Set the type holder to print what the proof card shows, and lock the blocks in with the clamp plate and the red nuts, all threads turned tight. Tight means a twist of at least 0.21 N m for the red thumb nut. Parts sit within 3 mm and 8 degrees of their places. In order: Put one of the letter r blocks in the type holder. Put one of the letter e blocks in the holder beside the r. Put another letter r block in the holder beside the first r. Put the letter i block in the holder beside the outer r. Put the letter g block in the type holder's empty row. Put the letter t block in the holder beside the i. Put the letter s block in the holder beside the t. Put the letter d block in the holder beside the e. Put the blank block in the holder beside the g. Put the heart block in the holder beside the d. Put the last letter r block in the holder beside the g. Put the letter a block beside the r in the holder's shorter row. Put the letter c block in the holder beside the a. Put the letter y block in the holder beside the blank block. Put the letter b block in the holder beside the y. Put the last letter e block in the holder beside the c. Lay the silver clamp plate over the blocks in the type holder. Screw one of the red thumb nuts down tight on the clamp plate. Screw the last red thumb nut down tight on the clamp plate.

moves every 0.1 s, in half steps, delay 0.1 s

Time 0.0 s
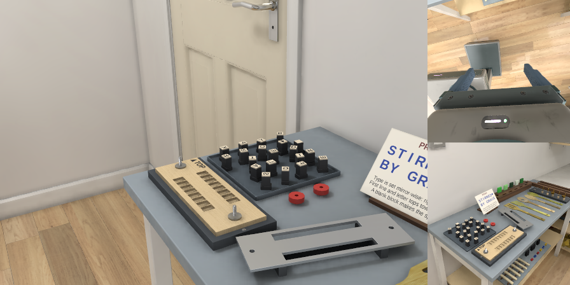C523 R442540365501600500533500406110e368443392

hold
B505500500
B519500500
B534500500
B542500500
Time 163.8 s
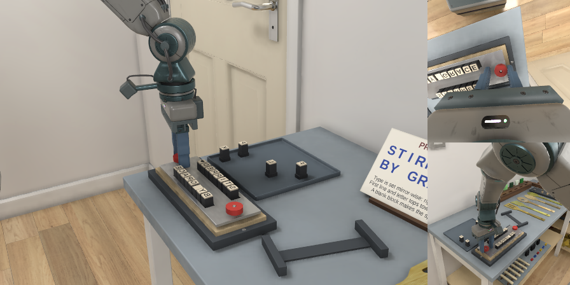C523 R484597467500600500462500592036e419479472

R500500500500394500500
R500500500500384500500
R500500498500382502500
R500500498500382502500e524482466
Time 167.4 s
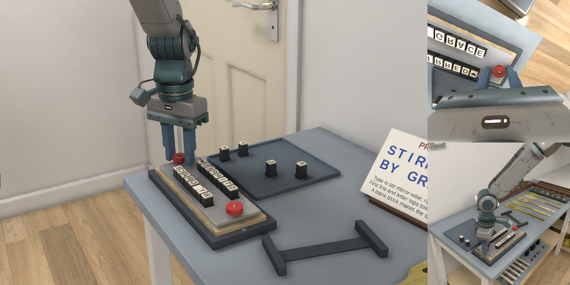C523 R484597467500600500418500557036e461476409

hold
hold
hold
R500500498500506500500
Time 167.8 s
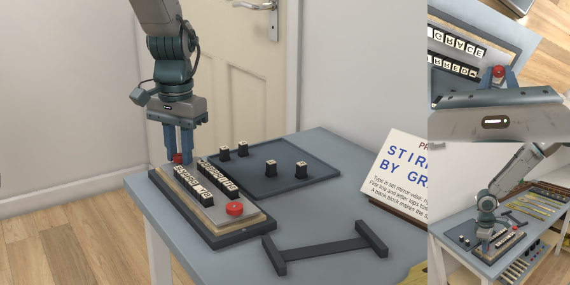C523 R483597467500600500418500557027e461477410

R500500498500530500500
R500500498498558500500
R500500498498588500500
R500500498498608502500
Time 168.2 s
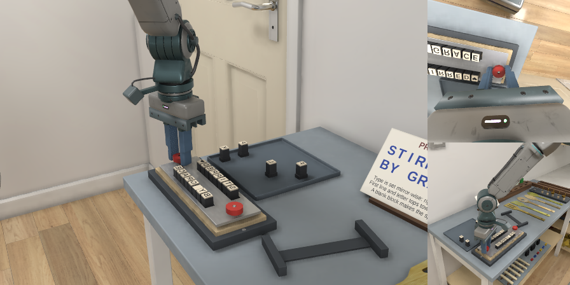C523 R483597467500600501447500584027e459474413

R500500498498616502500
R502500496498618500500
R502502496496618500500e471482547
R502502496496618502500
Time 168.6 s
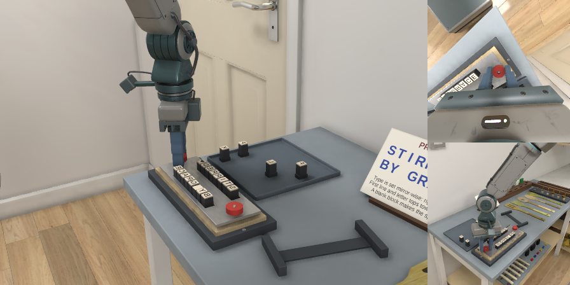C523 R483597467500600501530499595027e453470421

R502502496496618502500
R502502496496618502500
R503502494496618502500
R503502494496620502500
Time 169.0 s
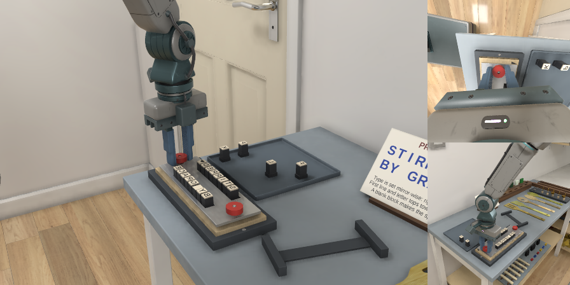C523 R483597468501600501592499538027e448468429

R501502494496620502500
R501502494498618502500
R501502494498618502500
R503502494498618502500
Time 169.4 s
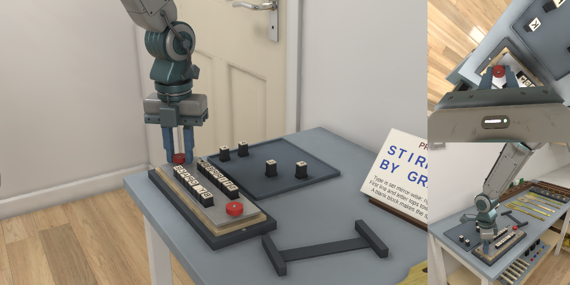C523 R483597468501600501583500444027e442467437

R503502494498618502500
R503502494498618502500
R503502494498618502500
R503502494498618500500
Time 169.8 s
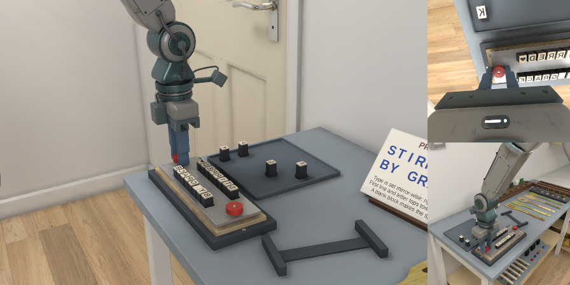C523 R483597468500600501521501402027e437468445

R503502494498618500500
R503502494498618500500
R503502492498618500500
R503502492496618500500
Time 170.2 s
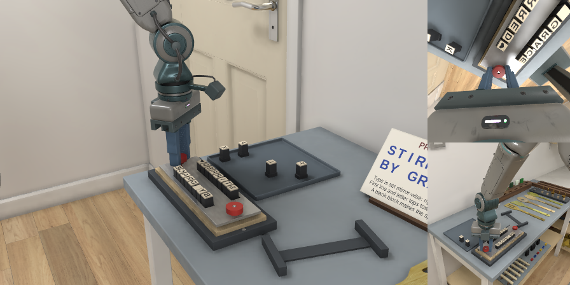C523 R483597468500600501438501421027e432469452

R503502492496618500500e468520549
R505502493496618500500
R505502493496620500500
R505502493498620500500
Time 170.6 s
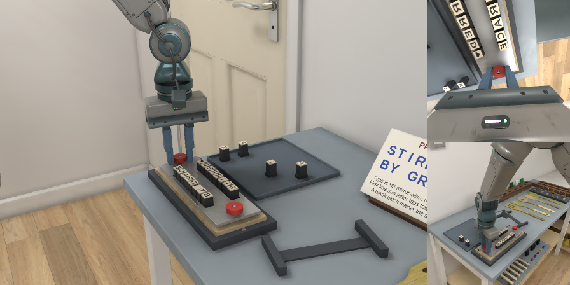C523 R483597468500600501400500509027e426472461

R505502493498618500500
R505502493498618500500
R505502493498618500500
R505502493498616500500
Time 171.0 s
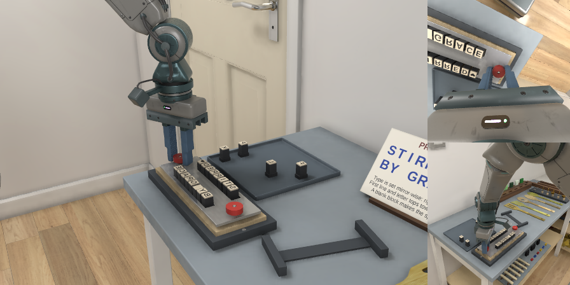C523 R483597468500600501442499582027e420477469

R505502493498600500500
R505500493498576500500
R505500491498542500500
R505500491498516500500
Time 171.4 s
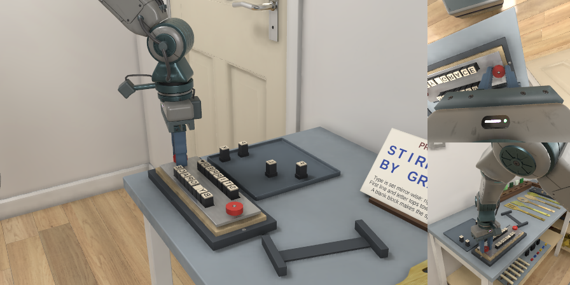C523 R483597468500600501484499599027e417481474

hold
hold
R505500491498500498510
hold
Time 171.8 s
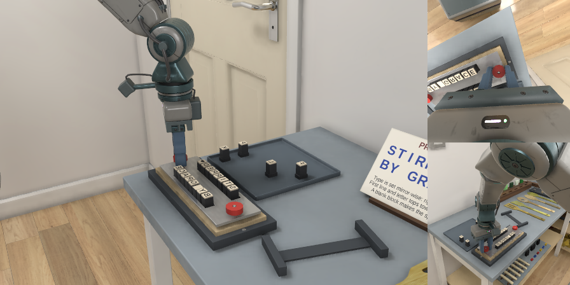C523 R484597467500600501486499599037e417481474

hold
R500502498
R500502500498494502500
R500502500498468502500
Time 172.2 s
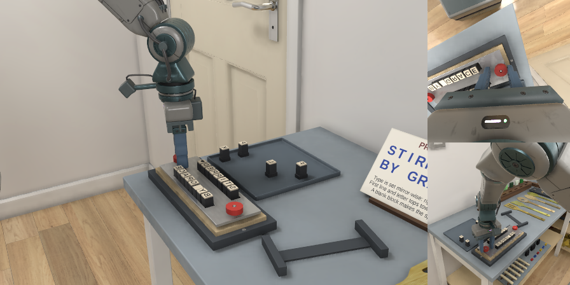C523 R484597467500600500482500598037e417481474

R498502500500440500500
R498500500500412500500e515480477
R498500500500392502500
R498500500500384502500
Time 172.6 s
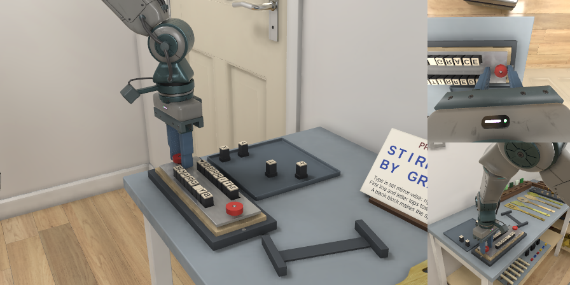C523 R483597467500600500431500573037e421478469

R500500498502384500500
R500500500502384500500
R500500500500384502500
R502500500500382502500
